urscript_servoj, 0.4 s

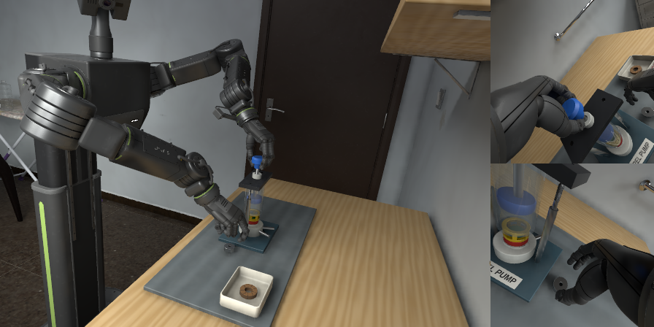R joints 94 41 -120 106 41 -43 98, 551 -118 64, 0 24 -97, 100 0 0, 45, tips 13 11 105, 20 68 105, 5 68 105, -9 34 55, -18 34 49. L joints 116 22 -119 101 66 -45 77, 571 -5 224, 10 -7 -99, -94 33 -12, 18, tips 13 -22 104, 20 -55 105, 5 -51 105, -8 -36 47, -18 -35 42. Torso joints 759. Base. Camera 803 -817 503, -30 90 -32, 93 34 10
servoj([1.6344, 0.7220, -2.0965, 1.8570, 0.7088, -0.7519, 1.7131]) # right
rq_move(114) # right
set_thumb([0.013, 0.011, 0.105]) # right
set_index([0.020, 0.068, 0.105]) # right
set_middle([0.005, 0.068, 0.105]) # right
set_ring([-0.009, 0.034, 0.055]) # right
set_little([-0.018, 0.034, 0.049]) # right
servoj([2.0310, 0.3754, -2.0805, 1.7707, 1.1486, -0.7927, 1.3497]) # left
rq_move(197) # left
set_thumb([0.013, -0.022, 0.104]) # left
set_index([0.020, -0.055, 0.105]) # left
set_middle([0.005, -0.051, 0.105]) # left
set_ring([-0.008, -0.036, 0.047]) # left
set_little([-0.018, -0.035, 0.042]) # left
set_torso([0.759])
set_base([0.000, 0.000, 0.0000])

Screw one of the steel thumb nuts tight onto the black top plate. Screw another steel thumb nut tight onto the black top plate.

rq_move(113) # right
servoj([1.9921, 0.3815, -2.0863, 1.7754, 1.0871, -0.7800, 1.3888]) # left
rq_move(244) # left
set_thumb([0.014, -0.032, 0.102]) # left
set_index([0.019, -0.047, 0.103]) # left
set_middle([0.005, -0.049, 0.104]) # left
set_ring([-0.009, -0.036, 0.047]) # left
